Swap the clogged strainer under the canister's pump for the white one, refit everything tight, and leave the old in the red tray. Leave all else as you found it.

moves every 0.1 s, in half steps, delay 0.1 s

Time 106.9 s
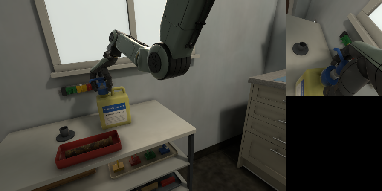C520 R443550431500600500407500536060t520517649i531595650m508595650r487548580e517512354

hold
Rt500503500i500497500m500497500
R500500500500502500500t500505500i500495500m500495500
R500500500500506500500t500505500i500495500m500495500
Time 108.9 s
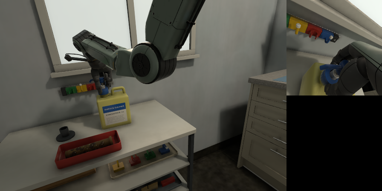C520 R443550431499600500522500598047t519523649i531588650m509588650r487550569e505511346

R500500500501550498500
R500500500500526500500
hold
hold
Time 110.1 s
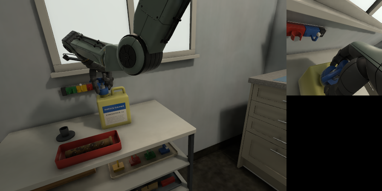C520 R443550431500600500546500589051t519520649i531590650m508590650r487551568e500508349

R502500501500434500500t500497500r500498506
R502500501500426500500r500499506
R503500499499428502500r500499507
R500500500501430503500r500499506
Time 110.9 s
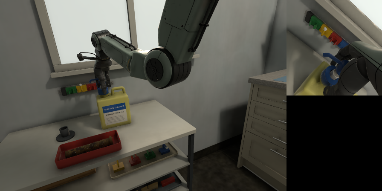C520 R443550431500600500448500585060t519517649i531595650m508595650r487549579e517516345

R500500500499434502500
R500500500500436500500
R500498500500440500500
R500498500497454501500
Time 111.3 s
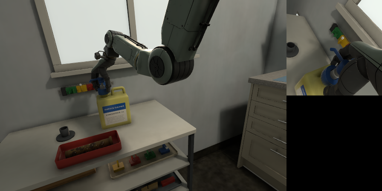C520 R443550431501600501414500551060t519517649i531595650m508595650r487549579e518514352

R500500500497478501500
hold
hold
Rt500502500i499499500m500498500
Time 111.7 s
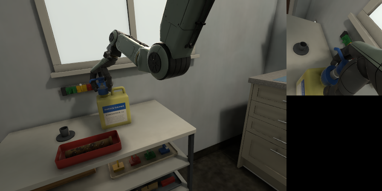C520 R443550431500600500407500537060t519517649i531595650m508595650r487549579e517513354

R500500500500502500500t500505500i499495500m500495500
R499500502500504500500t500505500m500495500
R500500500500506500500t500505500i500495500m500495500
R502500501500508500500t500504500i500501500m500494500
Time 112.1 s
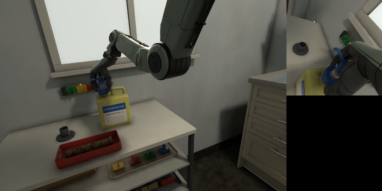C520 R443550431500600500408500538052t519520649i530591650m508591650r487549579e517513354

R503500499500512500500t500500499i500501500m500499500
R501500498500530500500t501505499i500497500m500497499r500500499
R500500500500550500500t501511498i500493499m500494498r500500497
R500500500500562500500t501515498i499492499m500492498r500500496
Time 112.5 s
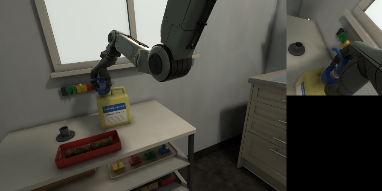C520 R443550431500600500413500550049t519522648i531591650m508590650r487549579e518514351

R501500498501566498500r500500496
R500500500501566498500t501515498i499492499m499491498r500500497
R500500500500566500500r500500497
R500500500500568500500r500500497
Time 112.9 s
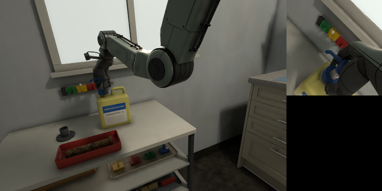C520 R443550431500600499452501588046t519524649i531589650m508589650r487549574e515516344

R500500500501568498500m500492498r500501497
R502500501501568498500r500501497
R502500501501570498500
R502500501501574498500t501515497r500501497
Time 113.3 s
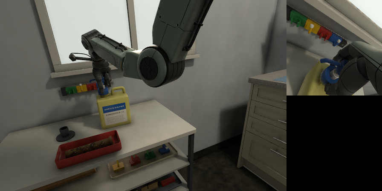C520 R443550431500600499495501600046t520524649i531589650m508589650r487550570e510514344

R502500501500572500500
R502500501500564500500
R502500501501546498500m500493498r499501499
R502500501501522498500
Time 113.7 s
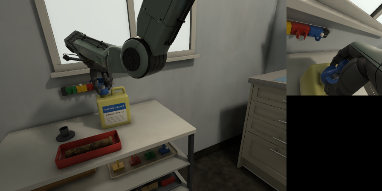C520 R443550431499600500547500588046t520523649i531589650m508588650r487550568e499508349

hold
hold
R502500501500500500500
hold
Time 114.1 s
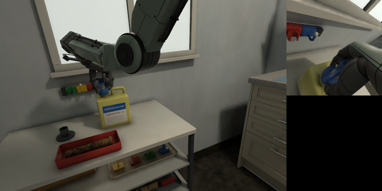C520 R443550431500600500556500583046t520523649i531588650m508588650r486551567e496506350

hold
hold
R502500501500496500500t500514498i499494499m500494499
Rt500506499i500497499m500497499
R502500501500494500500t500499500i500501500m500500499
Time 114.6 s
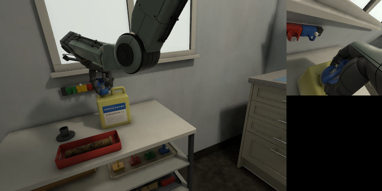C520 R443550431500600500555500583047t520523649i531589650m508588650r486551567e496506350

R502500501500492500500m500501500
R500500500499490502500t499500500i500501500m500501500
R500500500499486502500t499500500i500501500m500502500
R500500500500468500500t499499500i500502500m500502500
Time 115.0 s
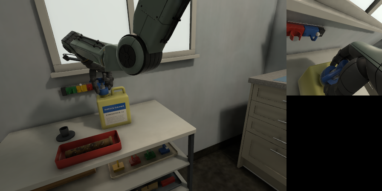C520 R443550431500600500550500586050t521521649i531590650m508589650r486551567e497506350

R500500500500450500500t499495500i500505500m500506500r500499502
R502500501500434500500r500499506
R502500501500426500500t499498500r501498509
R500500500499426502500r501498508
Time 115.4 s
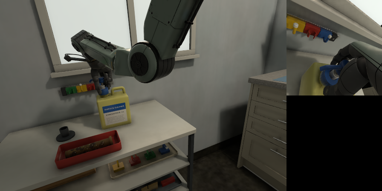C520 R443550431501600500512500599060t520516649i531595650m508595650r486550571e505511346

R500500500499428502500t500501500r500499506
R500498500501432503500
R500500500501432503500r500500502
R500500500499432502500
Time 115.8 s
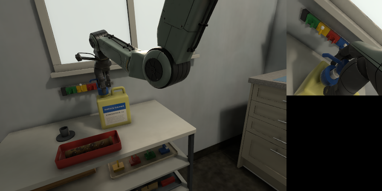C520 R443550431501600500453500588059t519517649i531595650m508596650r486549579e516516344

R500500500499434502500
R499498502499434502500
R499500502499436502500
R499500502499440502500
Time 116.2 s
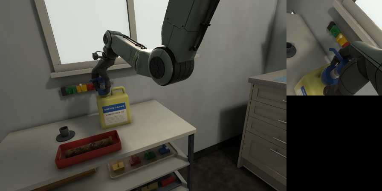C520 R443550431501600500420500560059t519517649i531595650m508596650r487548579e518515348

R500498500499454502500
R500498500499478502500
R500500500498494499500
hold
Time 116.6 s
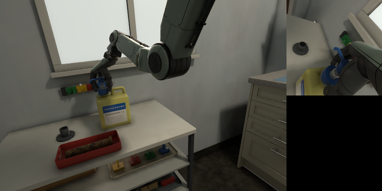C520 R443550431500600500407500536059t519517649i531595650m508596650r487548579e517513354

hold
R500500500500502500500t500503500i499497500m500497500
R500500500500504500500t500505500i499495500m500495500
R501500498500506500500t500505500i500495500m500495500
R501500498500506500500t500504500i500495500m500495500
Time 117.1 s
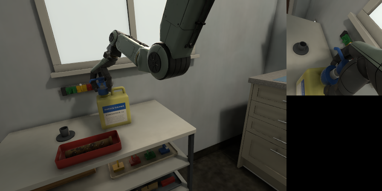C520 R443550431500600500408500538052t519521649i530592650m508592650r487548579e517513354

R500500500500506500500t500504500i500501500m500499500
R500500500500512500500t500501500i500499500
R503500499500530500500t501506499i500497500m500497499r500500499
R500500500500550500500t501512498i499493499m499493498r500500496
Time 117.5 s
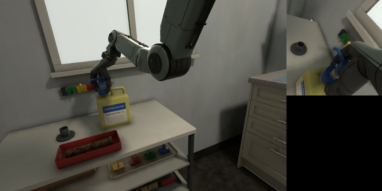C520 R443550431500600500410500543050t519522649i531591650m508591650r487548579e518513353

R498500499500562500500t502514498i499492499m499491498
R501500498500564500500r500500496
R500500500501564498500t502515497i499491499m500491498r500500497
R500500500501566498500r500500497
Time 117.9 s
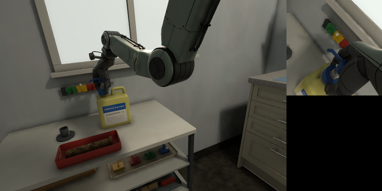C520 R443550431500600499441501581047t519524649i531590650m508589650r487549575e516516345

R500500500501566498500t501515497m500492498r500501497
R500500500500568500500r500501497
R500500500500570500500
R500500500501570498500r500501497
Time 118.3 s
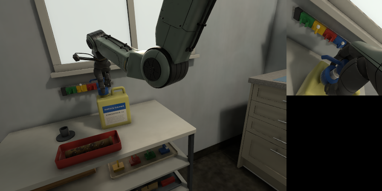C520 R443551431499600499482501598047t520523649i531589650m508589650r487549571e512515344

R500500500501572498500
R500500500501572498500
R500500500498564499500r500501499
R502500501498550499500
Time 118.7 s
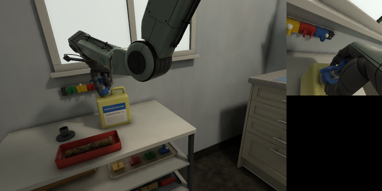C520 R443551431500600500541500591047t519523649i531589650m508589650r487550568e499508349

R502498501501526498500
hold
hold
R502498501499496502500t501514498i499494499m500494499
